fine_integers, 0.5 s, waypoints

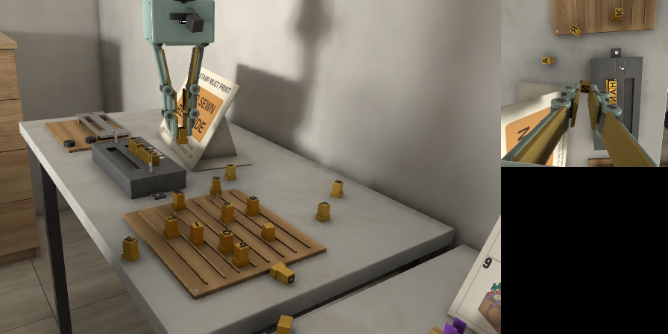R 848 287 110, 2 0 -100, -98 19 -2, 15. Camera 450 -512 369, 55 75 -36, 82 -57 6
84792,28737,11043,-19915,24161,-231,1503

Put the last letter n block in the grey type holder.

79774,40036,10643,-21861,22500,-58,39
